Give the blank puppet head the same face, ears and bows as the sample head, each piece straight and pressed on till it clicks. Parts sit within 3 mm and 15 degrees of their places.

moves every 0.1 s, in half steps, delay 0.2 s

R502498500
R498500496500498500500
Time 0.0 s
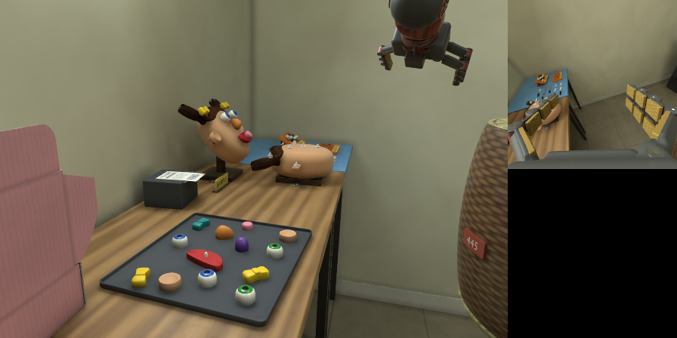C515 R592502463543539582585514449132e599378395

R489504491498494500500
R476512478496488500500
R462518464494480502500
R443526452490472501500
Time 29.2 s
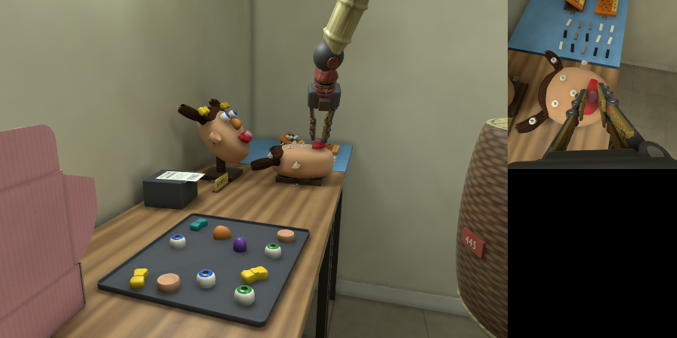C515 R550551545503586552600500493023e583408457

R502536494
R501540492
hold
R502538494
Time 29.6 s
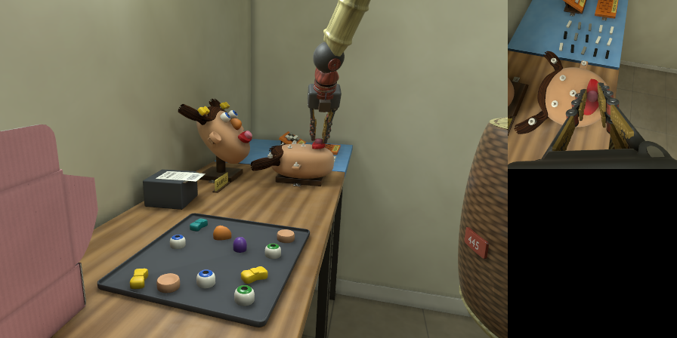C515 R550552545503585553600500493023e583410457

R502526494
R502512496
R502502496
R502492498
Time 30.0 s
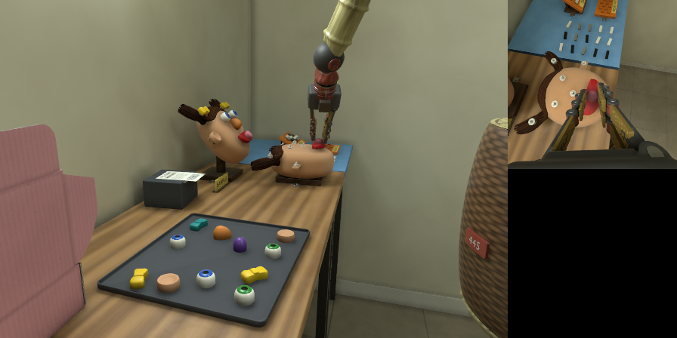C515 R550552545504585553600500493023e583409457

R502490496
hold
hold
R502492496500500500510
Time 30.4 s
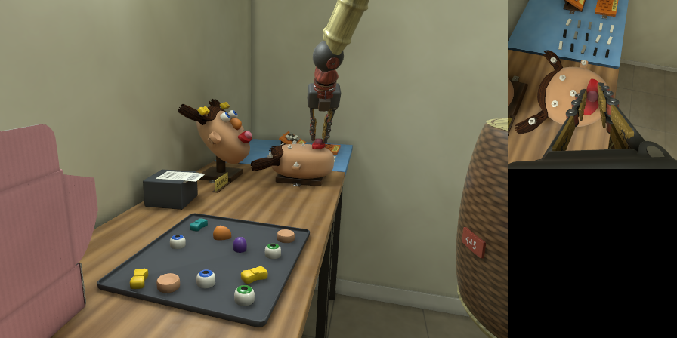C515 R550551545504586551600500493023e583408457

R502496496
hold
hold
hold
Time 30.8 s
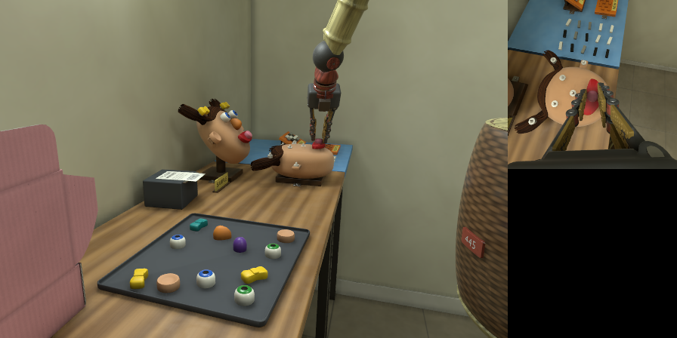C515 R550551545504586551600500493024e583408457

hold
hold
hold
R502496498
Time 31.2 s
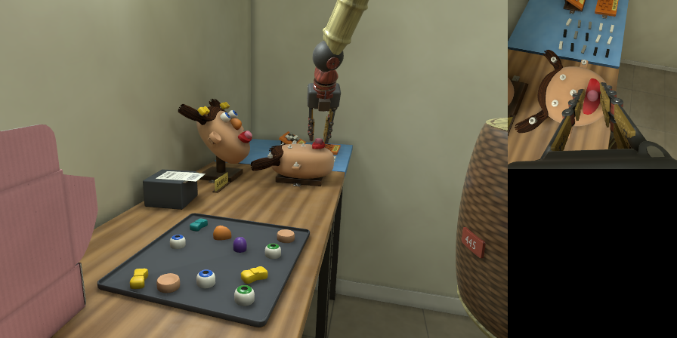C515 R550551545504586551600500493033e583408457

hold
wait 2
R504482498
R502468494500502500500
R488460477498508500500
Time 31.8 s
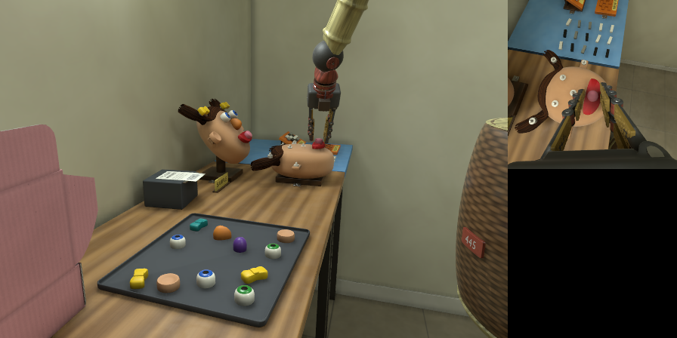C515 R550551545504586551600500493033e583408457

R475468452494518500510
R455480427490528503500
R444496406486536503500
R437506396486542503500
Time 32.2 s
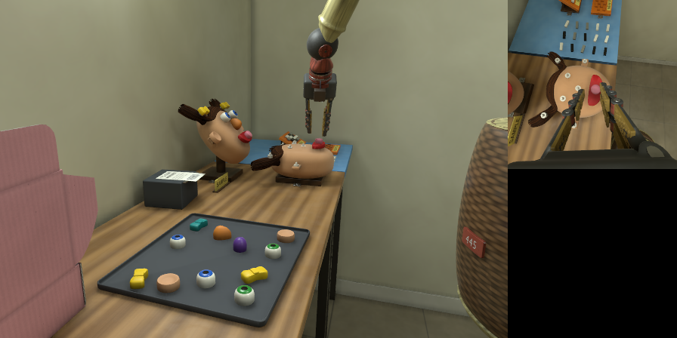C515 R544544537509588547598501481033e580402451

R437512394486542505500
R437516394486542507500
R437516392487542509500
R437520392487544511500
